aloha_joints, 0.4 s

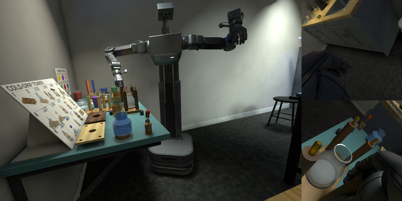R joints 88 94 -119 128 63 -29 9, 369 -312 887, 0 0 -100, 83 55 0, 17, tips 13 23 104, 20 52 105, 5 54 105, -9 35 47, -18 35 43. L joints -65 70 92 126 88 -81 16, 353 445 1129, 0 0 -100, -100 0 0, 81, tips 13 10 103, 18 -89 104, 3 -90 105, -11 -90 102, -24 -88 86. Torso joints 745. Base. Camera 1310 140 1032, -94 -23 -24, -22 97 -7
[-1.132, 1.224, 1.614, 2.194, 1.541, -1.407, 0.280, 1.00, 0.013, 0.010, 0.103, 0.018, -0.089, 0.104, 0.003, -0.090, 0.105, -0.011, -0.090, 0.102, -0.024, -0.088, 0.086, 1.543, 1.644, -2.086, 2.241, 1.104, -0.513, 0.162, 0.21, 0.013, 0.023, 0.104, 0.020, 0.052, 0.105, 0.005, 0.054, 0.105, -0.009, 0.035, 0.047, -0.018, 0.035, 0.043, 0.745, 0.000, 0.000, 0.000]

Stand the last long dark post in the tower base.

[-1.132, 1.224, 1.614, 2.194, 1.541, -1.407, 0.280, 1.00, 0.013, 0.010, 0.103, 0.018, -0.089, 0.104, 0.003, -0.090, 0.105, -0.011, -0.090, 0.102, -0.024, -0.088, 0.086, 1.532, 1.649, -2.093, 2.253, 1.082, -0.507, 0.177, 0.03, 0.014, 0.039, 0.099, 0.019, 0.044, 0.102, 0.005, 0.047, 0.102, -0.009, 0.035, 0.047, -0.018, 0.034, 0.043, 0.746, 0.000, 0.000, 0.000]
